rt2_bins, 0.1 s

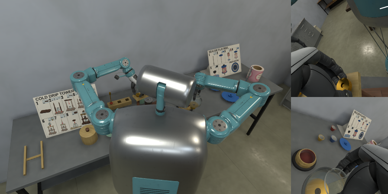R 482 -238 322, 0 0 -100, 92 -38 1, 51, tips 15 12 125, 21 77 125, 4 78 125. L 443 139 329, -1 0 -100, 32 95 0, 21, tips 15 -27 124, 22 -64 126, 4 -63 125. Base. Camera -472 20 1104, 75 6 -65, 9 -100 2

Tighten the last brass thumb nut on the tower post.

0 128 128 128 128 128 128 159 128 128 128 128 128 128 128 128 128 128 128 128 128 128 88 238 128 128 128 128 128 128 128 128 128 128 128 128
